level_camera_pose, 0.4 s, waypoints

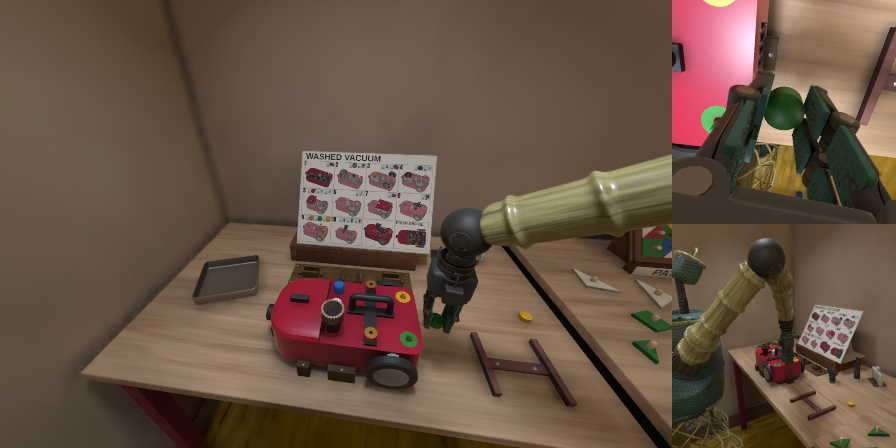R 230 463 353, -1 100 0, 96 1 -28, 29. Base. Camera 625, 0 52 85, 100 0 0
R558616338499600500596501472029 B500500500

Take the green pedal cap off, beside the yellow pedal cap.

R591632352500600500582500443019
